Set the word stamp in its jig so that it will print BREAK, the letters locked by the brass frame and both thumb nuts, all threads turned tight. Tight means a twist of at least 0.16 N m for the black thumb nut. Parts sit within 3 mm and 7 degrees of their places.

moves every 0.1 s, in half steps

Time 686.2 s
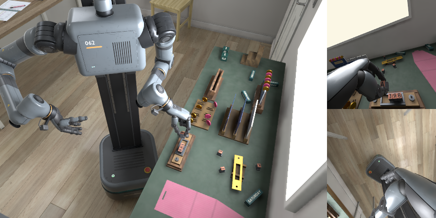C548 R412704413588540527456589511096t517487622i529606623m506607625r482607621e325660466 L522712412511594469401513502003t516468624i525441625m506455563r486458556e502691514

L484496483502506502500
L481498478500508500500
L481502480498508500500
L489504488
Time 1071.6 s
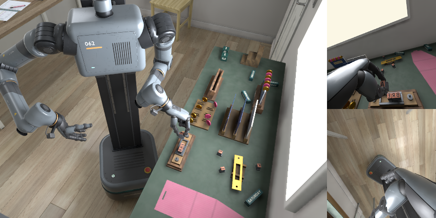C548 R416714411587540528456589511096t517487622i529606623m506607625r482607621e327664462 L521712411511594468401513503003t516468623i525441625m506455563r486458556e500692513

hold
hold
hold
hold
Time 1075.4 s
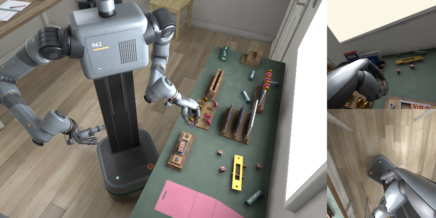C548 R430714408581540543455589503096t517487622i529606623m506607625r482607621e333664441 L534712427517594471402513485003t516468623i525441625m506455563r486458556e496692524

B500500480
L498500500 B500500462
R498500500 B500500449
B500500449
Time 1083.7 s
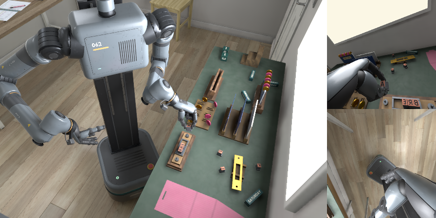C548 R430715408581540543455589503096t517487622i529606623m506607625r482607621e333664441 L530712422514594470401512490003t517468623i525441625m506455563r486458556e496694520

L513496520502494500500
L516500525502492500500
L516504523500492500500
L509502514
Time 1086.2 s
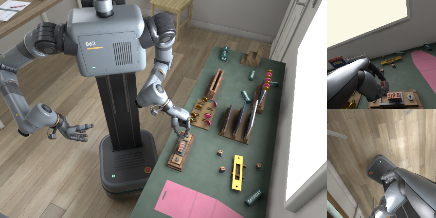C548 R417715411587540529456589511096t517487622i529606623m506607625r482607621e327664460 L521712411511594469401513504003t517468623i525441625m506455563r486458556e501692514

L481500480500508502500
L481502480498508500500
L489502488
hold
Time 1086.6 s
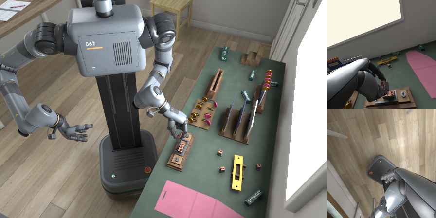C548 R417715411587540529456589511096t517487622i529606623m506607625r482607621e327664460 L518712408509594468401512508003t517468623i525441625m506455563r486458556e500694511

L500500500
hold
B500500502
B500500512
L500500500 B500500529
R502500500 B500500546
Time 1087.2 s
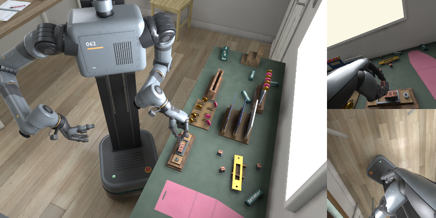C548 R419715410586540532456589509096t517487622i529606623m506607625r482607621e328664456 L521712410510594468401512504003t517468623i525441625m506455563r486458556e499694513

L502500502 B500500553
B500500547
B500500532
hold
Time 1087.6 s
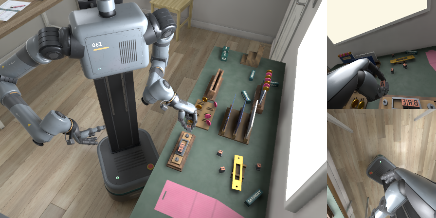C548 R431715408581540543454589503096t517487622i529606623m506607625r482607621e333664441 L531712422514594470401512490003t517468623i525441625m506455563r486458556e495694521

L498500498
hold
hold
hold
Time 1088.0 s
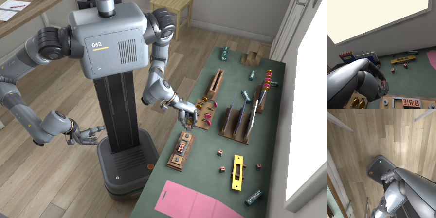C548 R430715408581540543455589503096t517487622i529606623m506607625r482607621e333664441 L530712422515594470401512490003t517468623i525441625m506455563r486458556e495694520

hold
hold
L506498509500496500500
L513496520502494500500
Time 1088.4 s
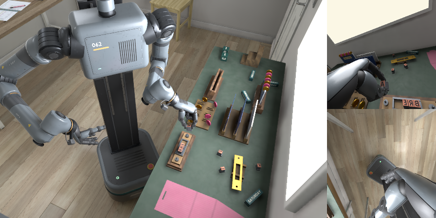C548 R430715408581540543455589503096t517487622i529606623m506607625r482607621e333664441 L531712423515594470401512489003t517468623i525441625m506455563r486458556e495694521

L516498525500494500500
L514502524500492500500
L507502515
hold
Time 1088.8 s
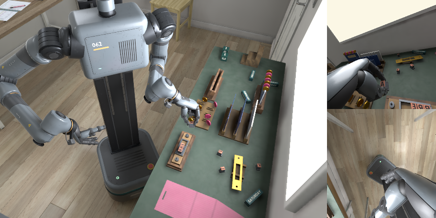C548 R430715408581540543455589503096t517487622i529606623m506607625r482607621e333664441 L534712427516594471402512485003t517468623i525441625m506455563r486458556e494692524

hold
hold
Lt502484495 B500500498
B500500488
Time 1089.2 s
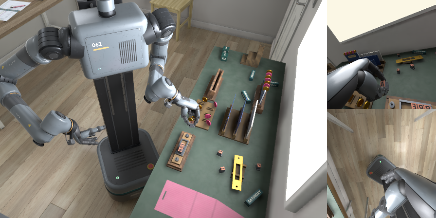C548 R430715408581540543455589503096t517487622i529606623m506607625r482607621e333664441 L534712427516594471402512485003t516468623i525441625m506455563r486458556e494692524

B500500471
R498500500 B500500454
B500500448
B500500453
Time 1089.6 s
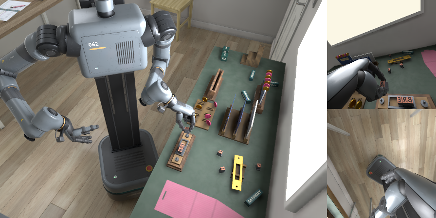C548 R421715410585540533455589508096t517487622i529606623m506607625r482607621e329664454 L526712417513594470401512496003t515467623i525441625m506455563r486458556e498692517

L500500500 B500500469
B500500488
hold
L502500502t505484495
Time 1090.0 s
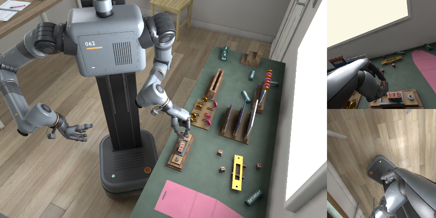C548 R417715411587540528456589511096t517487622i529606623m506607625r482607621e327664461 L522712412511594469401512502003t515467623i525441625m506455563r486458556e500692514

hold
R500500500 L500500500
hold
hold
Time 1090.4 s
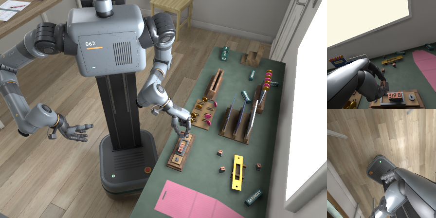C548 R417715411587540529456589511096t517487622i529606623m506607625r482607621e327664460 L522712412511594469401512502003t516468623i525441625m506455563r486458556e500692514

L492498492500504500500
L484496483500506502500e516508482
L481498478500508502500e518508479
L483502479498508500500e509506486
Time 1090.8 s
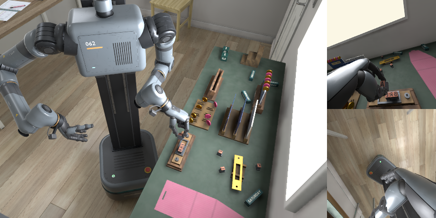C548 R417715411587540529456589511096t517487622i529606623m506607625r482607621e327664460 L519711409509594469401512506003t516468623i525441625m506455563r486458556e502693511

L489504488
L495500497500502500500
hold
L500500500
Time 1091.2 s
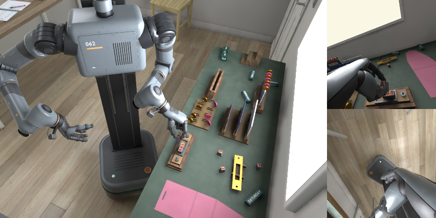C548 R417715411587540529456589511096t517487622i529606623m506607625r482607621e327664460 L518712408509594468401512508003t516468623i525441625m506455563r486458556e502694510

B500500501
B500500511
B500500529
R502500500 L502500502 B500500547
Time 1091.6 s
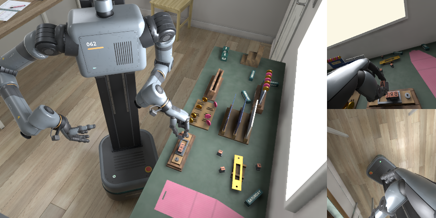C548 R421715410586540533455589509096t517487622i529606623m506607625r482607621e328664456 L522712412510594469401512503003t516468623i525441625m506455563r486458556e501694512

B500500553
B500500547
B500500531
B500500512
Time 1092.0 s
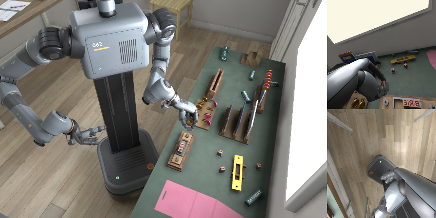C548 R431715408581540544454589503096t517487622i529606623m506607625r482607621e333665441 L531712423514594470401512490003t516468623i525441625m506455563r486458556e497694521

R496500501 L496498499
hold
hold
hold
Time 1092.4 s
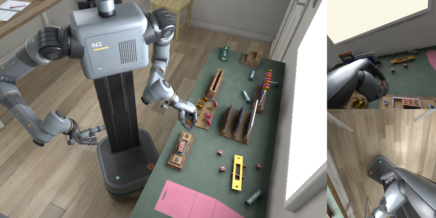C548 R430715408581540543455589503096t517487622i529606623m506607625r482607621e333664441 L530712422514594470401512491003t516468623i525441625m506455563r486458556e497694520

hold
hold
L506498509500496500500t506484495
L513496520502494500500
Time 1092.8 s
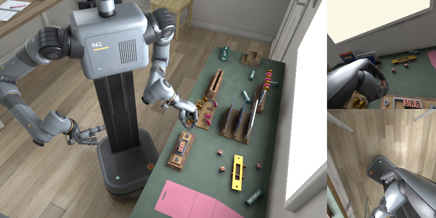C548 R430715408581540543455589503096t517487622i529606623m506607625r482607621e333664441 L531712423514594470401512489003t517468623i525441625m506455563r486458556e497694521

L516498525502492498500
L516502525500492498500
L509502514
hold
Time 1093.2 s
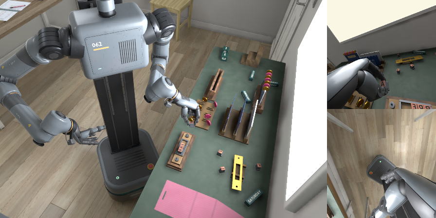C548 R430715408581540543455589503096t517487622i529606623m506607625r482607621e333664441 L534712427516594471402512485003t518468623i525441625m506455563r486458556e496692524

L500500500
Lt503484495
B500500499
B500500489
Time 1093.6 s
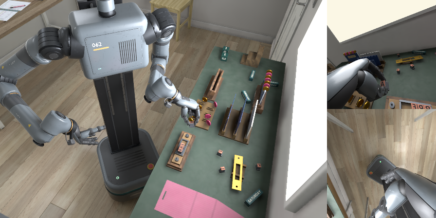C548 R430715408581540543455589503096t517487622i529606623m506607625r482607621e333664441 L534712427516594471402513485003t518468623i525441625m506455563r486458556e496692524

B500500471
R498500500 L498500498 B500500454
B500500448
B500500453
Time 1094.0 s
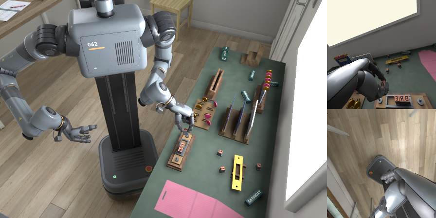C548 R420715410586540532455589509096t517487622i529606623m506607625r482607621e329664454 L525712415512594469401513498003t518468623i525441625m506455563r486458556e500692517

B500500469
B500500488
R504500499 L504502501
hold
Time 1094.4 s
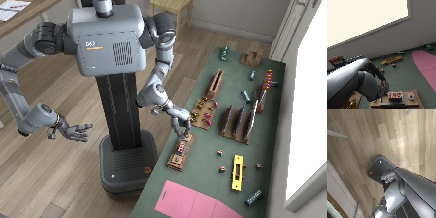C548 R417715411587540528456589511096t517487622i529606623m506607625r482607621e327664461 L522712412511594469401513502003t518468623i525441625m506455563r486458556e502692514

hold
hold
hold
Lt502484495
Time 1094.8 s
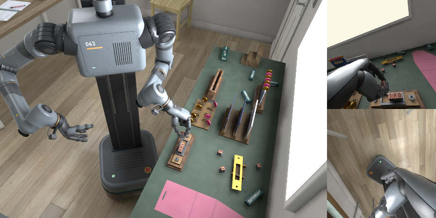C548 R417715411587540529456589511096t517487622i529606623m506607625r482607621e327664460 L522712412511594469401513502003t517468623i525441625m506455563r486458556e502692514

hold
hold
L492498492500504500500
L483496481500506502500
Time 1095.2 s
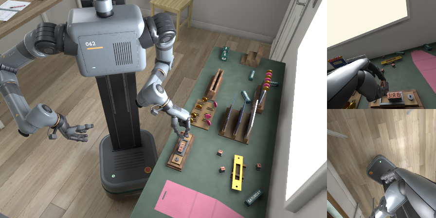C548 R417715411587540529456589511096t517487622i529606623m506607625r482607621e327664460 L521712411511594469401512504003t516468623i525441625m506455563r486458556e502692514

L481498478500508502500
L481502480500508500500
L487504489
hold
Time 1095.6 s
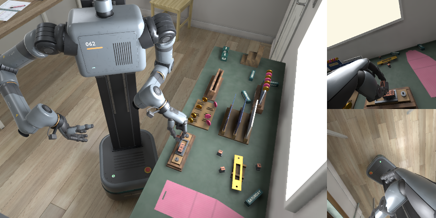C548 R417715411587540529456589511096t517487622i529606623m506607625r482607621e327664460 L518712408509594469401512508003t516468623i525441625m506455563r486458556e502694510

hold
hold
B500500505
B500500520
B500500538
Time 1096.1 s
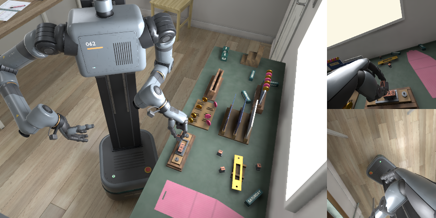C548 R418715410587540530456589510096t517487622i529606623m506607625r482607621e328664458 L519712409510594469401512506003t516468623i525441625m506455563r486458556e501694511

L502500502 B500500551
R504500499 L504500501 B500500551
B500500540
B500500521
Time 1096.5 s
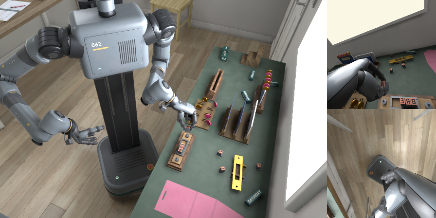C548 R430715408581540543455589503096t517487622i529606623m506607625r482607621e333665442 L530712422514594470401512491003t516468623i525441625m506455563r486458556e497694520

R496500501
L496498499
L498500498
hold
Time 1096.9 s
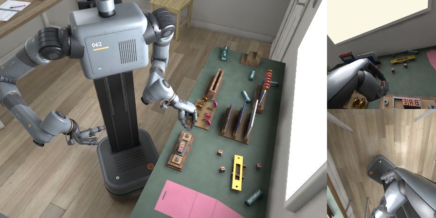C548 R430715408581540543455589503096t517487622i529606623m506607625r482607621e333664441 L530712422514594470401512491003t516468623i525441625m506455563r486458556e496694520

hold
hold
hold
L507498511500496500500
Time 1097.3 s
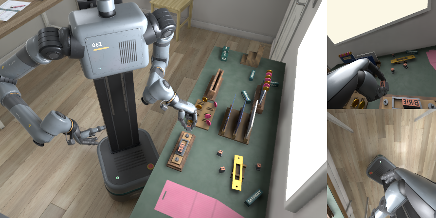C548 R430715408581540543455589503096t517487622i529606623m506607625r482607621e333664441 L530712422514594470401512491003t516468623i525441625m506455563r486458556e496694520

L513496520500494500500t505484495
L516498525500492500500
L516502523500492498500
L509502514
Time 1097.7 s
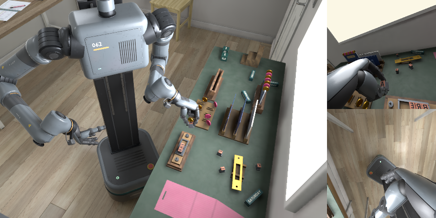C548 R430715408581540543455589503096t517487622i529606623m506607625r482607621e333664441 L533712427516594471402512485003t517468623i525441625m506455563r486458556e495692523

hold
hold
hold
B500500495
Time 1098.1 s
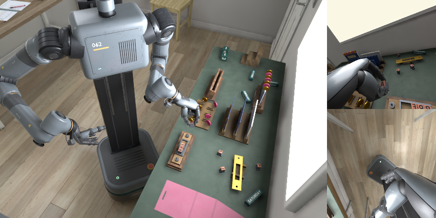C548 R430715408581540543455589503096t517487622i529606623m506607625r482607621e333664441 L534712427517594471402513485003t517468623i525441625m506455563r486458556e495692524

B500500480
B500500461
R498500500 L498500498 B500500448
R496500501 B500500449
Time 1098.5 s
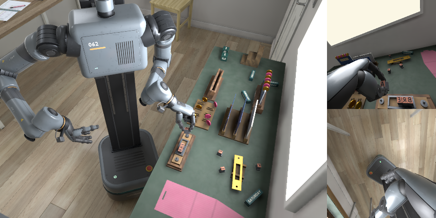C548 R421715410585540533455589509096t517487622i529606623m506607625r482607621e329664452 L526712416513594469401513497003t517468623i525441625m506455563r486458556e499692519

B500500460
B500500479
R504500499 L502500502
hold
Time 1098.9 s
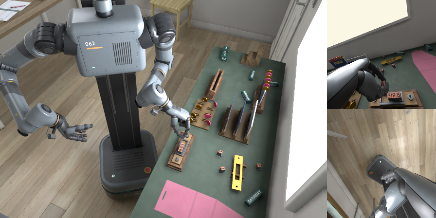C548 R417715411587540528456589511096t517487622i529606623m506607625r482607621e327664461 L522712412511594469401513503003t517468623i525441625m506455563r486458556e501692514

hold
L500500500
hold
hold
L500500498
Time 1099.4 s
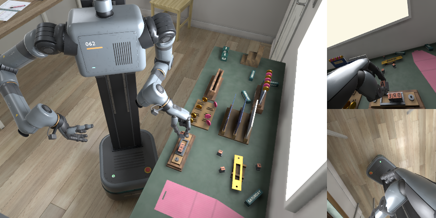C548 R417715411587540529456589511096t517487622i529606623m506607625r482607621e327664460 L522712412511594469401513502003t517468623i525441625m506455563r486458556e501692514

L492498492500504502500
L484496483502506502500
L481498480500508500500
L483502479498508500500
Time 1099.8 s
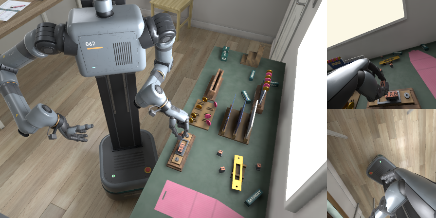C548 R417715411587540529456589511096t517487622i529606623m506607625r482607621e327664460 L519711409510594469401512506003t517468623i525441625m506455563r486458556e501693511

L491504488
hold
hold
hold
B500500505
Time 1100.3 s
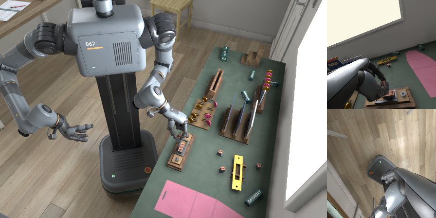C548 R417715411587540529456589511096t517487622i529606623m506607625r482607621e327664460 L518712407509594468401512508003t517468623i525441625m506455563r486458556e501694510

B500500520
Lt503484495 B500500539
L502500502 B500500552
R504500499 B500500551
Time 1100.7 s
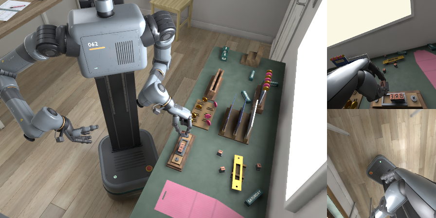C548 R424715409584540537455589507096t517487622i529606623m506607625r482607621e330664449 L525712416512594469401512498003t517468623i525441625m506455563r486458556e498694516

B500500540
B500500521
hold
R496500501 L496498499
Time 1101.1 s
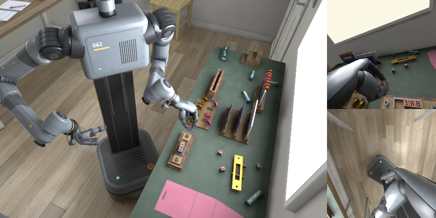C548 R431715408581540544455589503096t517487622i529606623m506607625r482607621e334665440 L531712423514594470401512490003t516468623i525441625m506455563r486458556e495694521

hold
hold
hold
hold
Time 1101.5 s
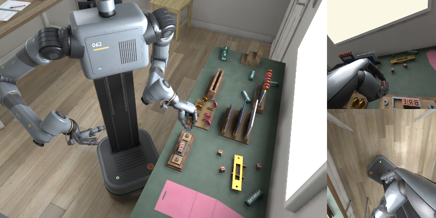C548 R430715408581540543455589503096t517487622i529606623m506607625r482607621e333664441 L530712422514594470401512491003t516468623i525441625m506455563r486458556e496694520

L500500500
hold
hold
L507498511500496500500
L513496520502494500500
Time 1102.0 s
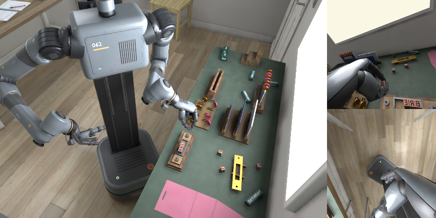C548 R430715408581540543455589503096t517487622i529606623m506607625r482607621e333664441 L531711423515594470401512489003t516468623i525441625m506455563r486458556e495694521

L516500525502492500500
L516504523500492500500
L509502514
hold
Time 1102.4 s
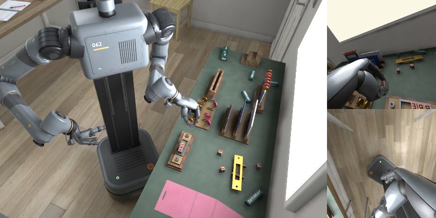C548 R430715408581540543455589503096t517487622i529606623m506607625r482607621e333664441 L533712428516594471402512485003t516468623i525441625m506455563r486458556e494692524

L500500500500500498500
hold
L500500500
B500500498
B500500488
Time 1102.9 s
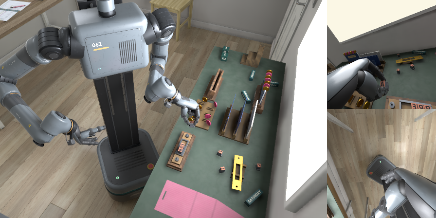C548 R430715408581540543455589503096t517487622i529606623m506607625r482607621e333664441 L533712427517594471402513485003t516468623i525441625m506455563r486458556e495692524

B500500471
R498500500 B500500454
L498498498 B500500448
B500500453
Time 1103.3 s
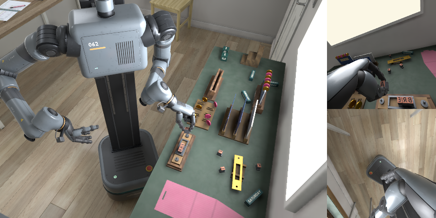C548 R421715410585540534455589508096t517487622i529606623m506607625r482607621e329664454 L526712417513594469401513497003t516468623i525441625m506455563r486458556e499692517

L500500500 B500500468
hold
R504500499 L504502501
hold
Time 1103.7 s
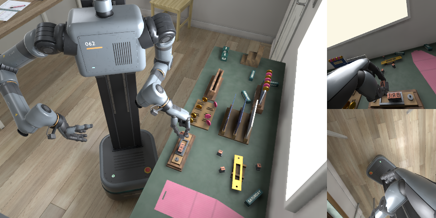C548 R417715411587540528456589511096t517487622i529606623m506607625r482607621e327664461 L522712412511594469401513503003t516468623i525441625m506455563r486458556e501692514

hold
hold
hold
hold
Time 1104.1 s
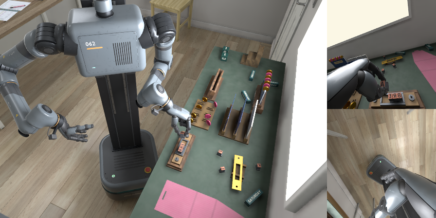C548 R417715411587540529456589511096t517487622i529606623m506607625r482607621e327664460 L522712412511594469401513502003t516468623i525441625m506455563r486458556e501692514

L500500498
L492498492500504500500
L484496483502506502500
L481500480500508502500
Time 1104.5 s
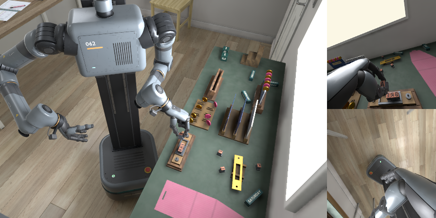C548 R417715411587540529456589511096t517487622i529606623m506607625r482607621e327664460 L520711410510595469401512505003t516468623i525441625m506455563r486458556e500693512

L481502480498508500500
L489502488
hold
hold
B500500502
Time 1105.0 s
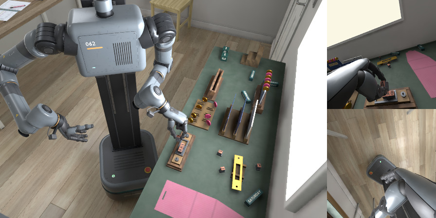C548 R417715411587540529456589511096t517487622i529606623m506607625r482607621e327664460 L518712408509594468401512508003t516468623i525441625m506455563r486458556e500694510

B500500512
B500500529
R502500500 B500500546
B500500552
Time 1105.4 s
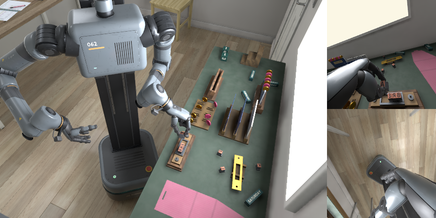C548 R423715409585540535455589508096t517487622i529606623m506607625r482607621e329664452 L523712414512594469401512500003t516468623i525441625m506455563r486458556e498694515

L502500502 B500500547
B500500531
L498500500 B500500512
L498500498
